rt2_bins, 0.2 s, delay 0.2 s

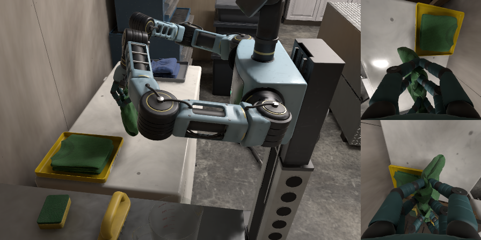R 503 -133 236, 28 19 -94, -96 3 -28, 3, tips 19 1 129, 19 20 130, -19 11 133, -19 -6 132. L 500 -17 233, 28 -3 -96, 96 -3 28, 0, tips 18 2 131, 19 -7 132, -19 -20 129, -19 -3 130. Base. Camera 271 825 764, 3 -81 -59, -100 -4 1

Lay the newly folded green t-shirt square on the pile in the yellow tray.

0 138 145 126 128 125 126 255 128 128 128 128 128 128 128 128 128 128 128 128 139 145 127 128 126 125 255 128 128 128 128 128 128 128 128 128 128 128 128 128 128 128
